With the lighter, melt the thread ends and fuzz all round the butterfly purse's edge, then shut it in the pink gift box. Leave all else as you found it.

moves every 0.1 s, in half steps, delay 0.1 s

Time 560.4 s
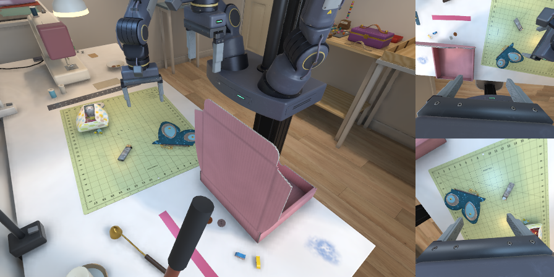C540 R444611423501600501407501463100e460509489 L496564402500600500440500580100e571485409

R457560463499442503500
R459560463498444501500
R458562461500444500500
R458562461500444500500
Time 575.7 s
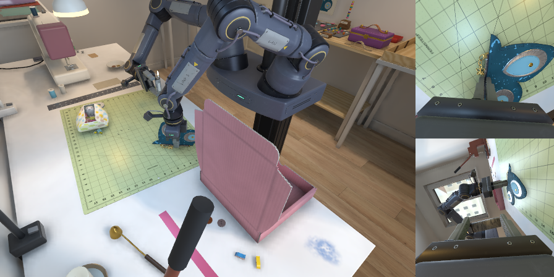C540 R445620474559500420515598511069e445563562 L470654419501599510505489599003e512532397

L503458503
L501452504e519474494
L501452504
L501456504
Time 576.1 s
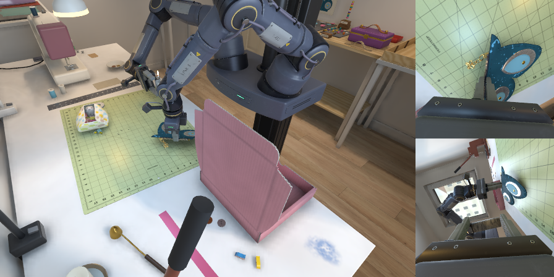C540 R445620474559500420515598511069e445563562 L470645420500599510505490599003e515526396

L500464508
L501472510
L500476508
L500478508
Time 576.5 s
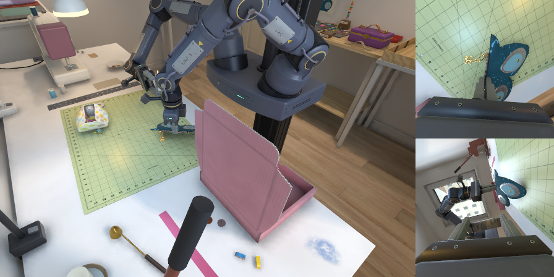C540 R445620474559500420515598511069e445563562 L470638422500599510505490599003e518521397

L499478511
L497480511
L497480511
L497478511
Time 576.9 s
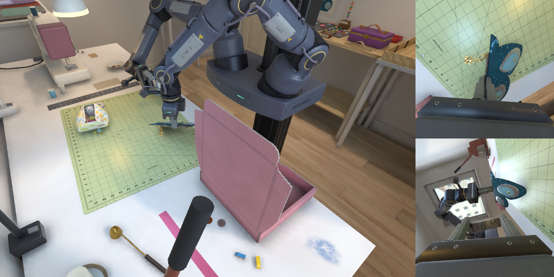C540 R445620474559500420515598511069e445563562 L469634424501599510505490599003e519518398

L498474513502498499500
L498470513504496501500
L498466513506494500500
L498460513511490501500
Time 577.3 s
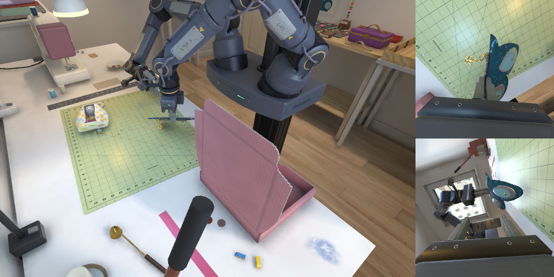C540 R445620474559500420515598511069e445563562 L468628427500599513503487599003e520516399

L497452511513486500500
L497446511515484502500
L496440514518482503500
L498434513520480502500
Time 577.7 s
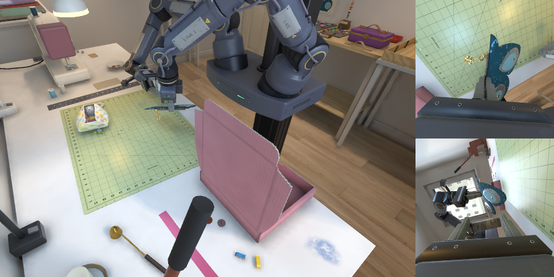C540 R445620474559500420515598511069e445563562 L467617430498597522492478597003e526512397

L498432513520478502500
L500430513522476504500
L499430511523476505500
L499430511523474507500
